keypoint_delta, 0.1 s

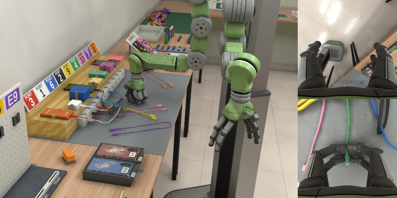R -47 895 1949, 0 100 0, -78 0 63, 0, tips 18 -7 131, 18 6 131, -18 11 130, -18 -13 130. L 294 638 1112, 0 100 0, -93 0 -38, 126, tips 18 74 147, 18 -74 147, -18 -74 147, -18 74 147. Base. Camera 893, 1 41 91, 100 -3 0

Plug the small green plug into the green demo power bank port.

R500500500499501500499501500t500521482i500469471m500471476r500530476 L500500500 B500500500
